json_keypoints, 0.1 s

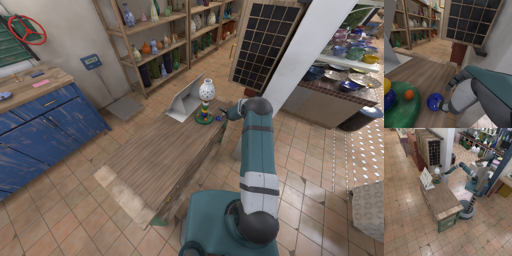R 767 22 90, 29 41 -87, 82 -57 0, 17, tips 15 24 124, 15 70 125, 6 44 74. Base. Head 7 52. Camera 14 182 847, 62 7 -78, 12 -99 0
{"arm": {"points": [732.3, -27.4, 193.7, 751.3, 32.7, 89.9, 782.1, 11.4, 90.0], "thumb": [15.3, 24.2, 124.3], "index": [15.4, 69.7, 124.9], "middle": [6.0, 43.8, 74.0]}, "base": [0.0, 0.0, 0.000], "head": [0.119, 0.903]}

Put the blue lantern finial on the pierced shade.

{"arm": {"points": [744.3, -18.4, 179.3, 765.0, 40.1, 75.5, 791.1, 22.7, 75.6], "thumb": [15.3, 29.2, 124.3], "index": [15.4, 66.7, 124.9], "middle": [5.9, 43.9, 73.5]}}
